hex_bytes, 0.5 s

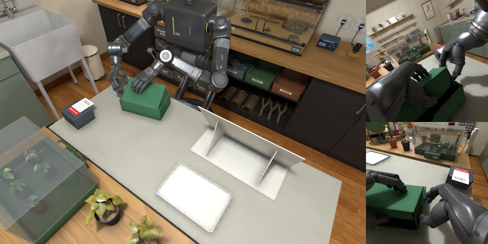R -318 768 941, 49 84 -24, -51 5 -86, 40, tips 15 19 124, 23 74 125, 6 75 125, -10 40 66, -22 39 59. L -234 745 919, -40 91 -7, 60 32 73, 62, tips 16 -8 124, 21 -84 125, 4 -85 125, -13 -81 121, -27 -80 109. Base. Camera 1660, 1 75 67, 100 -1 0

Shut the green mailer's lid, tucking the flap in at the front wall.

8008058038008008009438008008008008008008008008008008008008008008008218958378397F881B8898017E78008008128008098147F7800800800800800800800800800
